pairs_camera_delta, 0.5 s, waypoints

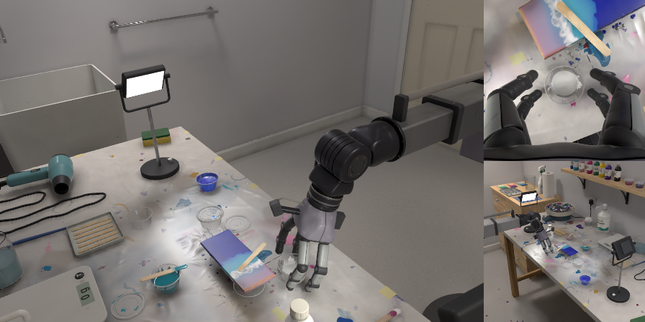R 101 204 759, -27 87 42, -13 -46 88, 80, tips 19 -48 146, 18 48 147, -18 47 147, -18 -48 147. Camera 572, -7 -88 -48

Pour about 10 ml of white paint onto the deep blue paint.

position x=-2 y=-25 z=-13 grip=+1 thumb thumb_x=+0 thumb_y=+0 thumb_z=+0 index index_x=+0 index_y=+0 index_z=+0 middle middle_x=+0 middle_y=+0 middle_z=+0 ring ring_x=+0 ring_y=+0 ring_z=+0
